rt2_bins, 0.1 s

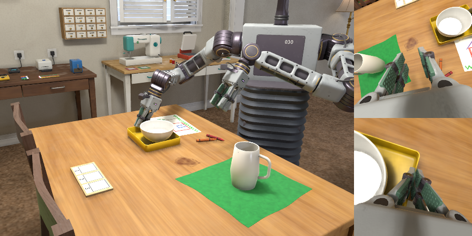R 349 -594 47, 32 -34 -88, -70 -72 2, 3. L 445 -224 209, 44 -44 -79, -71 -71 0, 36. Camera 1625 -110 571, -91 -22 -34, -24 97 1

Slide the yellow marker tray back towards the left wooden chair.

0 130 118 128 128 128 128 254 128 128 128 128 128 128 173
